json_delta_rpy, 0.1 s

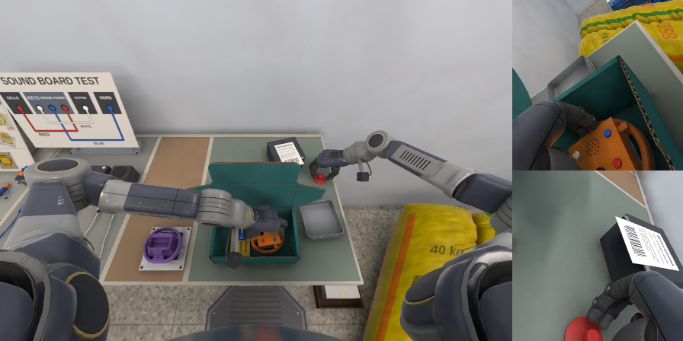R 521 -249 24, 3 -1 -100, 37 93 0, 30, tips 15 24 124, 24 69 125, 6 69 126, -10 40 66, -21 39 60. L 290 -26 52, 4 1 -100, -17 99 0, 76, tips 14 -5 125, 23 -95 126, 6 -96 126, -10 -43 56, -22 -42 51. Base. Head 0 54. Camera 107 -1 631, 58 0 -81, 0 -100 0

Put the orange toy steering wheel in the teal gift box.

{"right": {"grip": 0.25, "thumb": {"thumb_x": -0.1, "thumb_y": 6.1, "thumb_z": 0.0}, "index": {"index_x": 0.5, "index_y": -3.4, "index_z": 0.0}, "middle": {"middle_x": 0.0, "middle_y": -4.9, "middle_z": 0.2}}, "left": {"grip": 0.64, "thumb": {"thumb_x": -1.0, "thumb_y": 9.9, "thumb_z": 1.0}, "index": {"index_x": 0.7, "index_y": -5.7, "index_z": 0.0}, "middle": {"middle_x": 0.4, "middle_y": -3.8, "middle_z": 0.0}}}
